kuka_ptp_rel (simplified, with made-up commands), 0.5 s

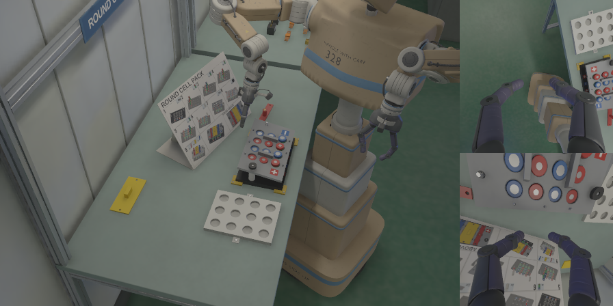R joints 101 40 -113 127 -71 -17 144, 358 -260 162, 24 0 -97, 83 51 21, 40, tips 0 -29 146, 0 28 147. L joints 140 38 -118 129 -69 18 -80, 360 259 334, 24 0 -97, 22 -97 6, 43, tips 0 30 146, 0 -30 146. Torso joints 597. Base. Camera 1435 614 1369, -53 -47 -71, -66 75 0

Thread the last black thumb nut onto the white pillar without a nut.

R: PTP_REL {A1 -0.03, A2 -0.02, A3 0.01, A4 -0.16, A5 0.03, A6 0.05, A7 -0.13}
R: GRIP(40.1)
L: PTP_REL {A1 -0.10, A2 0.00, A3 -0.07, A4 -0.13, A5 0.02, A6 -0.07, A7 -0.14}
L: GRIP(43.0)
SET_base({forward 9.9, left 10.2, turn_left -8.50})
